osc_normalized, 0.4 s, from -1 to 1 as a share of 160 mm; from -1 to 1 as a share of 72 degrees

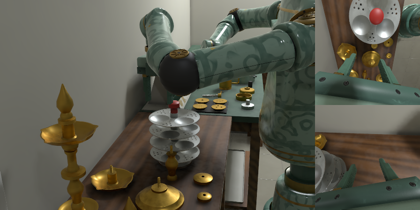R 454 -170 166, 60 22 -77, 34 -94 0, 60. L 439 130 256, 1 0 -100, -97 23 -1, 60. Base. Camera 186 1117 593, 24 -91 -33, -97 -24 -4

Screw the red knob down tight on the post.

[0.000, 0.000, 0.000, 0.000, 0.000, 0.000, -0.10, 0.012, 0.051, 0.003, 0.000, 0.000, 0.000, -0.09, 0.000, 0.000, 0.000]
